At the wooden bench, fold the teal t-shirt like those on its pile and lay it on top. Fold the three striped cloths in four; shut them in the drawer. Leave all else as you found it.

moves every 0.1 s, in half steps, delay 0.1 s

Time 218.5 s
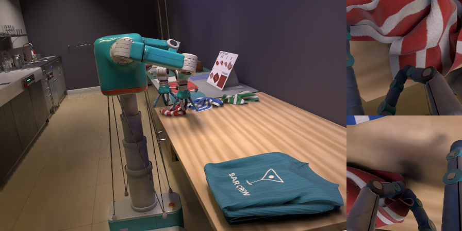C516 R505632711500600500462500408000t500493620i581500620m500505618r425500622e512555642 L476630741500600500548500412000t500507623i587500616m500498624r414500617e492546806

R501464494500508500500 L520440517490478502500t500509500m500488499
R504456493500510500500 L529444522487474502500t500502500i503500497m500497499
R506448492500512500500 L535448528486472501500t500509500m500489500
R506444489499510502500 L538452531487474500500t500503500m500496500
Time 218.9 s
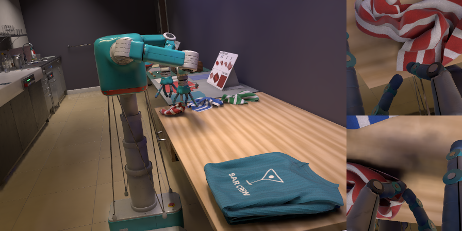C516 R506624710501600500456500410000t500493620i581500620m500505618r425500622e514551640 L482616746500600492563494423013t500514623i593500611m500487623r404500609e488534815

R507440488499510502500 L541456533487474500500t500510500m500489500
R508436489500512500500 L544460532486474501500t500503500m500496500
R511434488500512500500 L543464530487472502500t500510500m500489500
R511432488500510500500 L541468526486472501500t500503500m500496500
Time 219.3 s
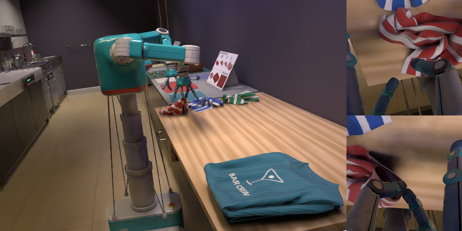C516 R508611707500600500448500414000t500493620i581500620m500505618r425500622e516544636 L492607753502598482578487438029t500521623i593500611m500479623r404500609e477525826

R512432486500512500500 L538474518483474502500t500510500m500489500
R512432486500516500500t500522482 L532480512482476504500t500503500m500497500
R512432486500518500500 L528482508480478508500t500509500m500491500e476490515
R512432486497518501500 L526484507479480509500t500503500m500497500
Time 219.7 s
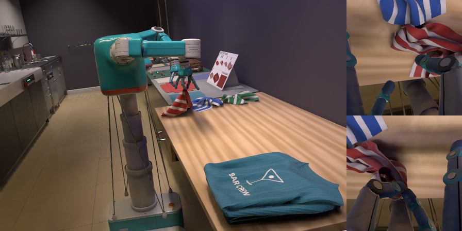C516 R511596704500600501440501420000t500492620i581500620m500505618r425500622e518536632 L500602756504595470588483456045t500529623i593500611m500471623r404500609e469522832

R514432487497518501500 L527486505477482508500t500506500m500493500
R515432488500520500500 L525486504477482508500t500503500m500497500
R515432488500520500500 L523486503477482508500t500504500m500496500
R515434488500518500500 L523488503477482508500t500503500m500497500
